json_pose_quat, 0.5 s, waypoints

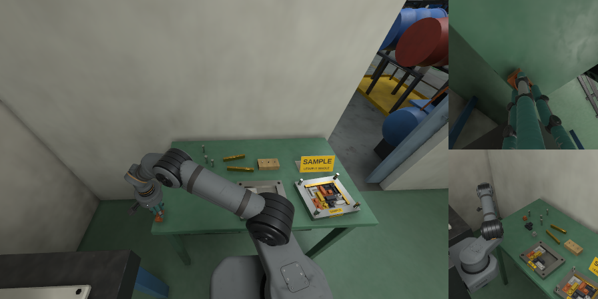R 423 462 862, 0 0 -100, 10 -99 0, 29. Base. Camera 21 166 1696, 70 -3 -72, -4 -100 0
{"arm": {"position": [0.423, 0.462, 0.862], "rotation": [0.000, 0.999, 0.050, 0.001], "gripper": 0.029}, "base": [0.000, 0.000, 0.000]}

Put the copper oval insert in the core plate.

{"arm": {"position": [0.434, 0.396, 0.904], "gripper": 0.016}}
